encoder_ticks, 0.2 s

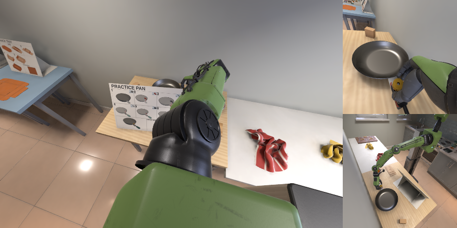R joints -51 72 33 46 117, 144 -741 72, 15 27 -95, 74 -67 -7, 42, tips 15 18 124, 24 76 126, 6 75 125, -10 41 65. Torso joints 816. Base. Head -74 56. Camera 69 -70 700, 15 -54 -83, -96 -27 0
1463,2869,2427,2567,3378,42,15,18,124,24,76,126,6,75,125,-10,41,65,816,0,0,2048,1201,2681

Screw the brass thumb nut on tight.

1415,2907,2468,2556,3190,43,15,17,124,24,76,126,6,75,125,-10,40,66,816,0,0,2048,1201,2681
